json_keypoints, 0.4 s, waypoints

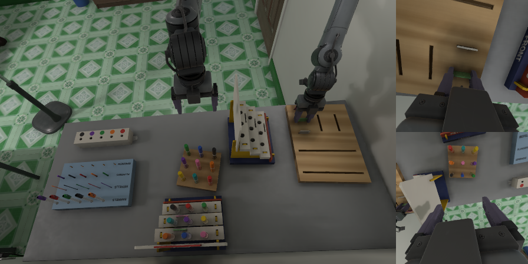R 260 -251 328, 0 0 -100, 0 -100 0, 94. L 164 179 40, 15 -1 -99, -8 -100 0, 39. Base. Camera 617 -210 838, -47 -7 -88, 3 99 -10
{"right": {"points": [259.5, -250.1, 447.9, 259.6, -193.6, 327.7, 259.9, -307.6, 328.2]}, "left": {"points": [146.2, 180.2, 158.9, 162.0, 149.4, 40.3, 166.9, 208.2, 40.4]}, "base": [0.0, 0.0, 0.000]}

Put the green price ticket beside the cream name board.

{"right": {"points": [259.6, -250.2, 447.8, 259.8, -193.7, 327.6, 260.0, -307.7, 328.1]}, "left": {"points": [146.6, 177.1, 184.0, 162.5, 150.9, 65.4, 167.1, 200.2, 65.5]}, "base": [-0.1, -0.1, 0.000]}
